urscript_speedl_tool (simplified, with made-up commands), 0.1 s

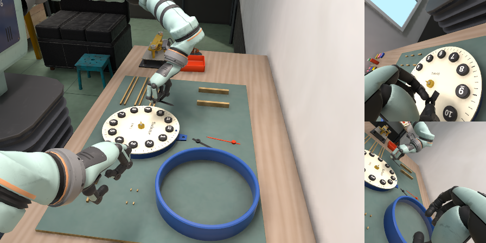R -95 348 302, 18 95 25, 55 -31 78, 17, tips 14 18 90, 14 60 92, 5 37 62. L -53 440 673, -1 100 -2, 65 2 76, 3, tips 15 -27 90, 16 -48 91, 5 -38 53. Base. Camera 520, 2 60 80, 100 -3 0

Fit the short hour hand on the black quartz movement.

right: speedl(in_tool([-0.003, -0.004, 0.000, 0.00, 0.00, 0.00]), a=5)
right: rq_move(201)
right: set_thumb([0.000, 0.000, 0.000])
right: set_index([0.000, 0.000, 0.000])
right: set_middle([0.000, 0.000, 0.000])
left: speedl(in_tool([-0.033, -0.139, 0.006, 0.01, 0.04, 1.97]), a=5)
left: rq_move(255)
left: set_thumb([0.000, 0.000, 0.000])
left: set_index([0.000, 0.000, 0.000])
left: set_middle([0.000, 0.000, 0.000])
set_base([0.000, 0.000, 0.00])
